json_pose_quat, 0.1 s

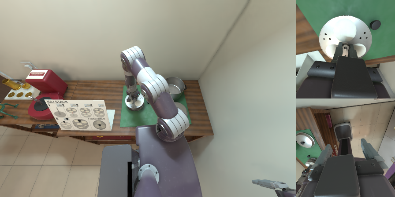R 335 -94 435, 0 0 -100, 0 -100 0, 94. L -133 522 119, 0 0 -100, 86 -51 0, 22. Base. Head 85 60. Camera -55 69 915, 4 49 -87, 100 -9 0
{"right": {"position": [0.335, -0.094, 0.435], "rotation": [0.001, 1.000, 0.000, 0.000], "gripper": 0.094}, "left": {"position": [-0.133, 0.522, 0.119], "rotation": [0.002, -0.869, -0.495, 0.001], "gripper": 0.022}, "base": [0.000, 0.000, 0.000], "head": [1.482, 1.055]}

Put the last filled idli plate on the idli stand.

{"right": {"position": [0.335, -0.095, 0.434], "rotation": [0.000, 1.000, 0.000, 0.000]}, "left": {"position": [-0.132, 0.522, 0.116], "rotation": [0.003, -0.869, -0.495, 0.001], "gripper": 0.000}}
